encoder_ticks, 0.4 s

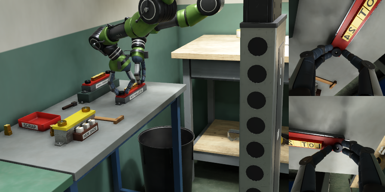R joints -4 3 76 39 -87 75, 450 -125 52, 1 -1 -100, 24 -97 1, 23, tips 0 -20 145, 12 20 146, -12 20 146. L joints -19 15 60 27 -104 43, 449 48 52, 1 0 -100, -91 -42 -1, 23, tips 0 21 144, 12 -18 146, -12 -20 146. Torso joints 833. Base. Camera -350 1432 519, 43 -85 -30, -90 -43 -6
1998,2080,2909,2491,1062,2903,23,0,-20,145,12,20,146,-12,20,146,1837,2214,2735,2352,864,2541,23,0,21,144,12,-18,146,-12,-20,146,833,0,0,2048

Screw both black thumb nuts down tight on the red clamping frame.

1941,2184,2778,2272,786,2400,16,0,-18,146,12,15,146,-12,15,146,1872,2100,2885,2512,1160,3013,16,0,18,146,12,-16,147,-12,-15,146,833,0,0,2048
